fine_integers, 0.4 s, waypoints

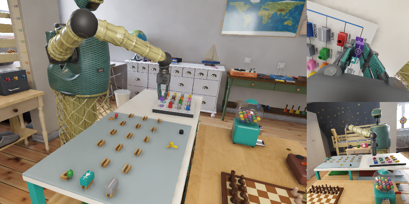R 670 130 87, 1 0 -100, -90 -43 -1, 22. Base. Camera 1306 -755 441, -59 73 -34, 77 64 5
67027,12958,8746,-26492,16770,-184,2173,0,0,0

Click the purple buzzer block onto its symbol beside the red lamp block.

67030,12983,8109,-26583,16667,12,25,4,0,3
